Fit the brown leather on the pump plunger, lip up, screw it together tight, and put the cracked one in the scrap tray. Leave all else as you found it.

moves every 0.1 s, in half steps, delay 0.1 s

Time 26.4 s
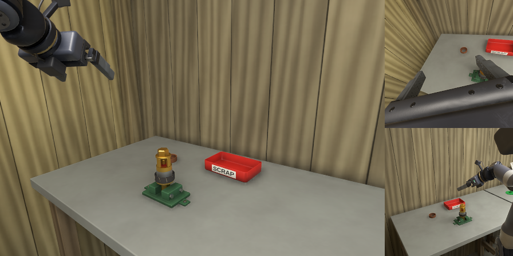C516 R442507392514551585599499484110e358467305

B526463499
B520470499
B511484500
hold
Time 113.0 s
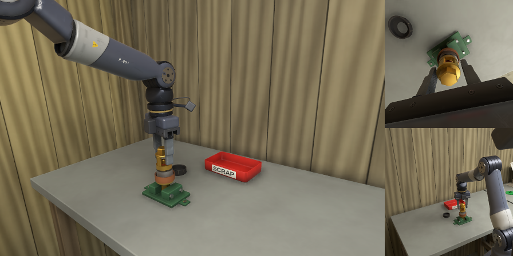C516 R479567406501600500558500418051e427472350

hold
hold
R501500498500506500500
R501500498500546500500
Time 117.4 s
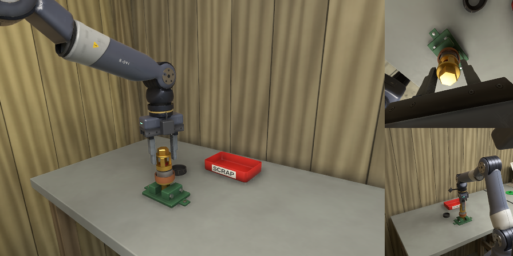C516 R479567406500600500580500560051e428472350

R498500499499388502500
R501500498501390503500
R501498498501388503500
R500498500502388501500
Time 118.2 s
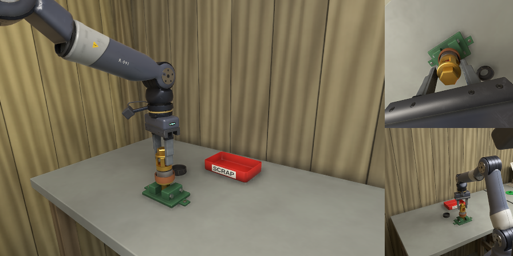C516 R479567406500600500432500574051e427472350

R501500498500388500500
R499500497500388500500
R498498499502388501500
R500498500502388501500
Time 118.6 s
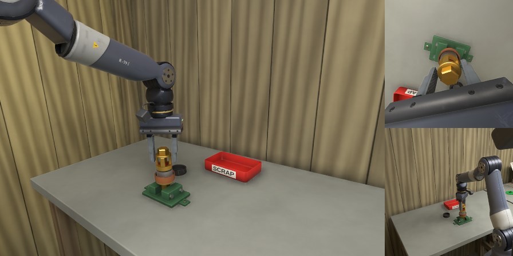C516 R479567406500600500400500499051e427472350

R501500498500388500500
R499500497499388502500
R498500499499388502500
R500498500502390501500
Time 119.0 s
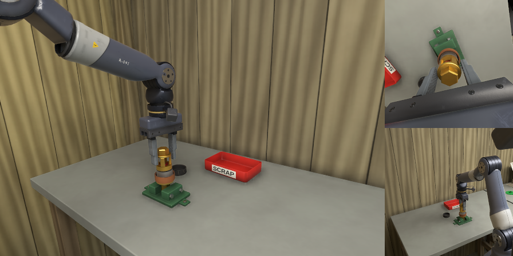C516 R479567406500600500434500425051e427472350

R501498498502388501500
R501498498502386501500
R498500499500388500500
R498500499500396500500
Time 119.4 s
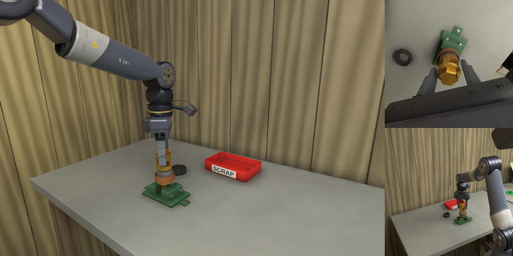C516 R479567406500600500511500401051e427472350

R499498497499434502500
R501498498500476500500
R500500500500496500500
hold
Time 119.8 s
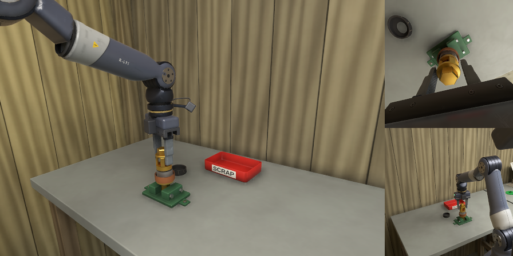C516 R479567406500600500558500418051e427472350

R501500498500500500488
hold
hold
hold
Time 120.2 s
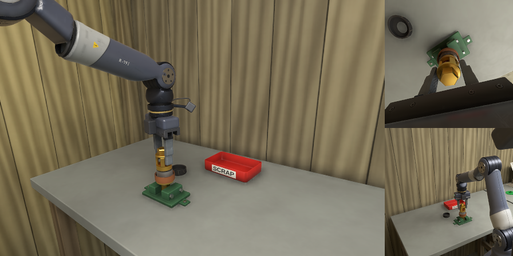C516 R479567406500600500558500419044e427472350

R499498497500508500500
R499498497500548500500
R499498497500588500500
R499498497501606498500
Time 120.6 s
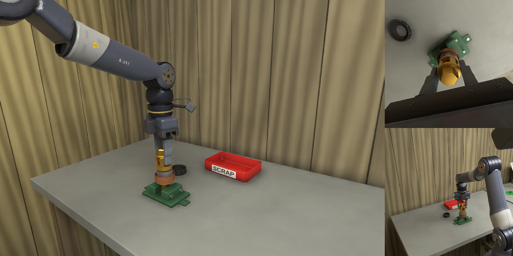C516 R479567406500600500545500411044e427472350

R499498497499612497500
R499498497498612499500
R500498500500612500500
R500498500500612500500
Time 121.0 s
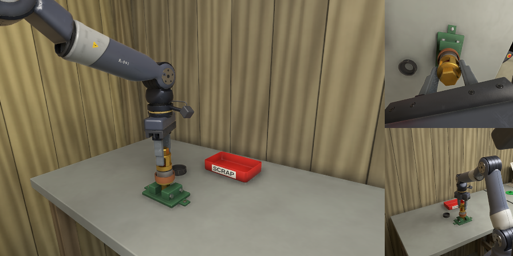C516 R479567406500600500466500406044e427472350

R500498500498612499500
R500498500498612499500
R500498500498612499500
R500498500501612498500
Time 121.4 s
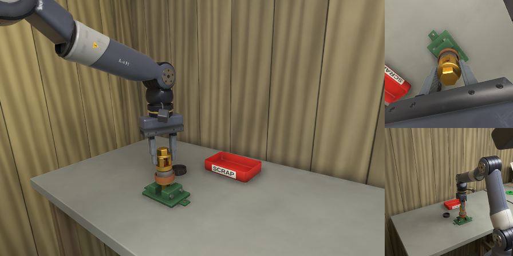C516 R479568406500600500407500462044e428472350

R500498500501612498500
R502498501499612497500
R502498501499612497500
R503498499499612497500
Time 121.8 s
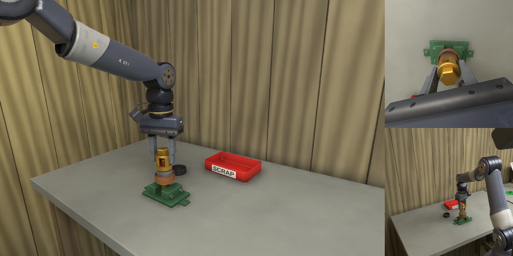C516 R478568406499600500410499544044e428472350

R503498499499612497500
R503498499499612497500
R503498499499612497500
R503498499496610498500
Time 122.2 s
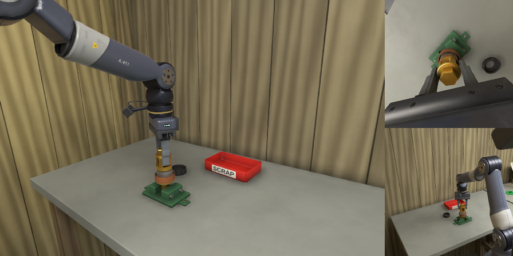C516 R478568406499600501472499596044e427472350

R503498499496612498500
R503498499499612497500
R503498499499612497500
R501498498498612499500
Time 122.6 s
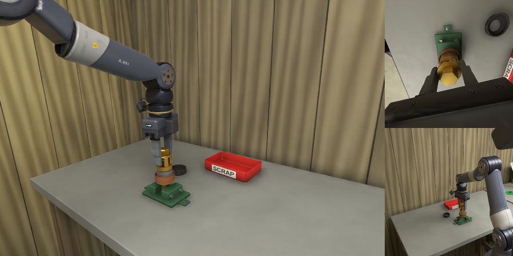C516 R478568406500600500552500585044e427472350

R501498498499612497500
R501498498499612497500
R501498498501612498500
R501498498501612498500
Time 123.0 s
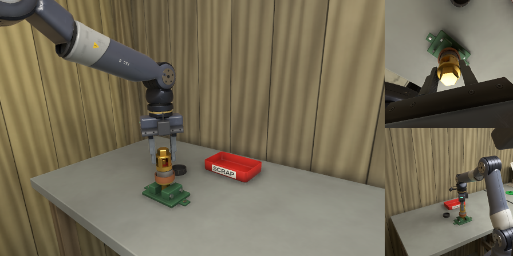C516 R479568406500600500598500518044e428472350

R502498496499604497500
R502498496499564497500
R501498498499524497500
hold
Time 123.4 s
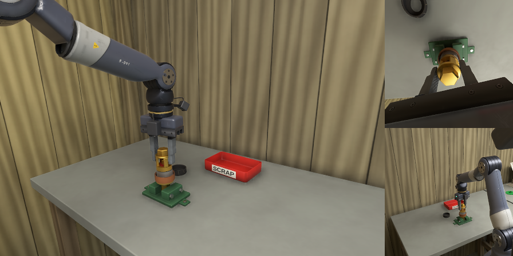C516 R479568406499600501587501451044e428472350

hold
R501498498500452500510
R501498498500406500507
R499500497500388500500
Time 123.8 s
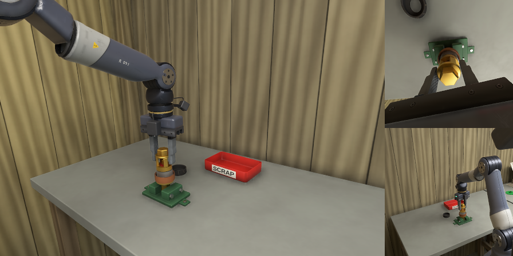C516 R479568406500600500592500461050e428472350

R499500497500388500500
R499500497500388500500
R500500500499388502500
R500498500501388503500
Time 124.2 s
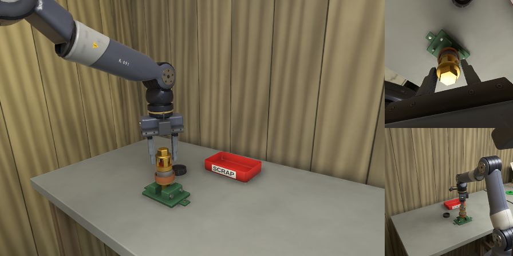C516 R479568406500600500591500542051e427472350

R500498500501388503500
R499498497502388501500
R499500497502388501500
R499500497500388500500
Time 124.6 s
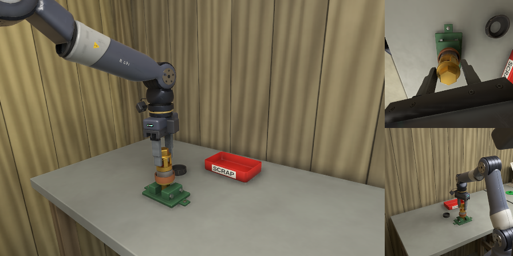C516 R479568406500600500530500595051e428472350

R500500500500388500500
R500498500501388503500
R501498498501388503500
R499500497500388500500
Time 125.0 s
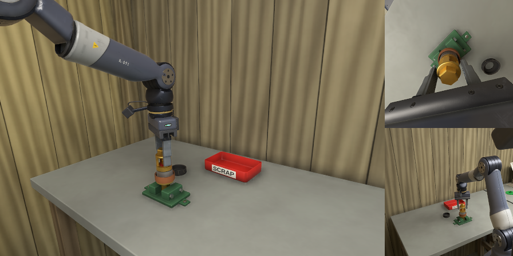C516 R479568406500600500449500586051e428472350

R498500499500388500500
R500498500502388501500
R500498500501388503500
R499500497499388502500
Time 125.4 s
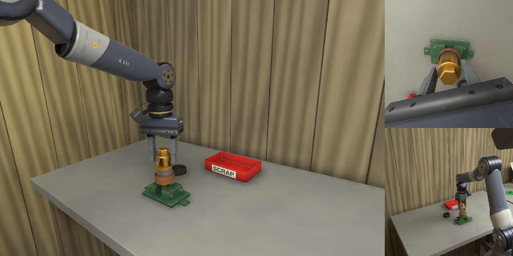C516 R479568406500600500402500520051e428472350

R498500499500388500500
R500498500502388501500
R501498498502388501500
R501500498500388500500
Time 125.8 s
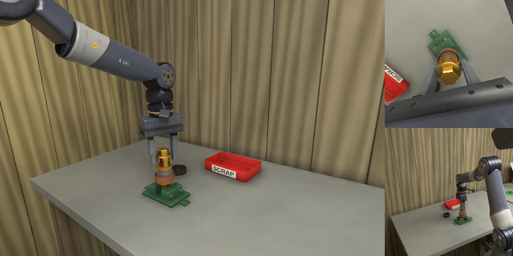C516 R479568406500600500419500441051e428472350

R499500497500388500500
R498500499501388503500
R500498500501388503500
R501498498502388501500
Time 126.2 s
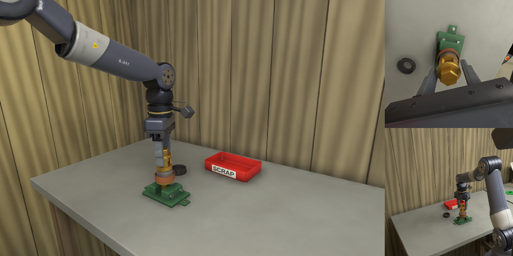C516 R479568406500600500491500400051e428472350

R499498497500396500500
R499498497500434500500
R500500500
hold
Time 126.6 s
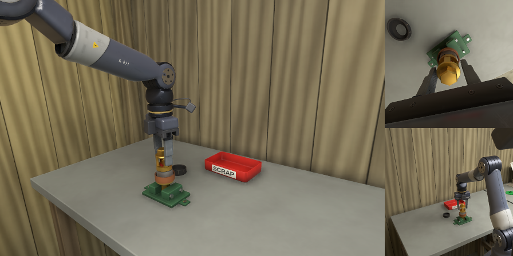C516 R479568406500600500556500417051e427472350

R500500500500500500500
hold
R498498499500500500481
R499498497
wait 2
